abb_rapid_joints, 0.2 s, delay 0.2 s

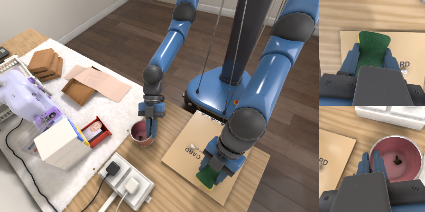R joints -12 42 45 18 -42 -25, 799 -20 806, 66 35 -67, 47 -88 0, 11. L joints 2 53 36 5 -65 -13, 801 227 820, 41 -7 -91, -16 -99 0, 48. Torso joints 590. Camera 942 226 1382, -38 -43 -82, -60 79 -14
T_ROB_R: MoveAbsJ [-11.6,41.7,45.4,18.4,-41.7,-25.2], vmax, fine, tool0;
T_ROB_R: g_MoveTo 10.8;
T_ROB_L: MoveAbsJ [2.4,53.2,35.7,5.3,-64.9,-12.6], vmax, fine, tool0;
T_ROB_L: g_MoveTo 47.9;
Set_torso [590.2];

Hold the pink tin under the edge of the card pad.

T_ROB_R: MoveAbsJ [-12.0,37.4,59.4,15.8,-51.0,-21.4], vmax, fine, tool0;
T_ROB_R: g_MoveTo 0.0;
T_ROB_L: MoveAbsJ [2.4,53.1,36.1,5.3,-65.0,-12.6], vmax, fine, tool0;
T_ROB_L: g_MoveTo 45.8;
